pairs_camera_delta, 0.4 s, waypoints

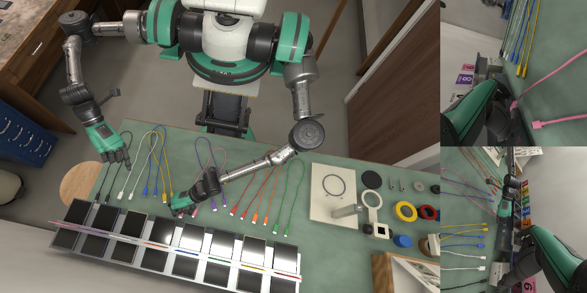R -337 36 725, -22 66 72, 80 55 -26, 72, tips 15 -12 123, 15 105 124, 6 44 74, -10 40 66, -22 38 60. L -148 256 849, -12 84 53, 98 19 -9, 5, tips 18 -33 106, 18 -60 108, 6 -45 63, -10 -43 56, -22 -42 50. Base. Camera 909, 0 -42 -91

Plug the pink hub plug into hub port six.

R: grip=-1 thumb thumb_x=+0 thumb_y=+0 thumb_z=+0 index index_x=+0 index_y=+0 index_z=+1 middle middle_x=+0 middle_y=+0 middle_z=+0 ring ring_x=+0 ring_y=+0 ring_z=+1 little little_x=+0 little_y=+0 little_z=+0 | L: grip=-5 thumb thumb_x=-2 thumb_y=-4 thumb_z=-2 index index_x=+1 index_y=+6 index_z=-3 middle middle_x=+0 middle_y=+1 middle_z=+0 ring ring_x=-1 ring_y=+0 ring_z=+1 little little_x=+0 little_y=+0 little_z=+0
